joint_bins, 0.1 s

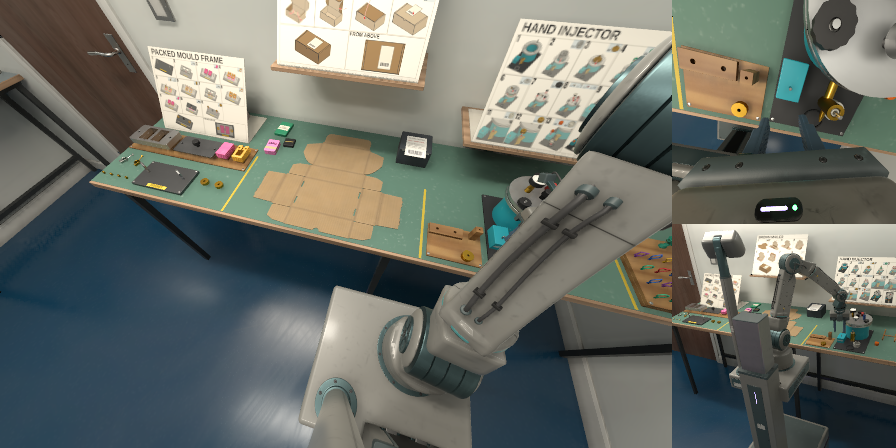R joints 8 17 -31 120 13 46 -65, 396 -235 102, 0 0 -100, 31 -95 0, 41. Torso joints 464. Base. Camera -10 168 635, 51 14 -85, 26 -97 0

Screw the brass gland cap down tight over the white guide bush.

118 124 128 140 125 119 146 96 128 128 128 128
